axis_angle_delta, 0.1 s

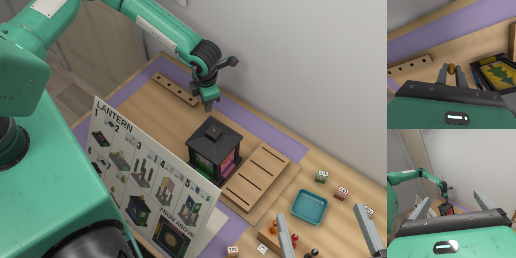R 394 -329 472, 47 88 -7, 88 -47 1, 110. L 535 175 96, 1 0 -100, -27 -96 0, 21. Camera 145 -396 1035, 28 47 -84, 82 -57 -5

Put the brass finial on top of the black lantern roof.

right position: 0.0 0.0 0.0; rotation: -0.70 -0.70 -0.15 0.1
left position: -1.3 -1.0 4.4; rotation: -0.03 0.02 1.00 17.0; gripper: 0.0
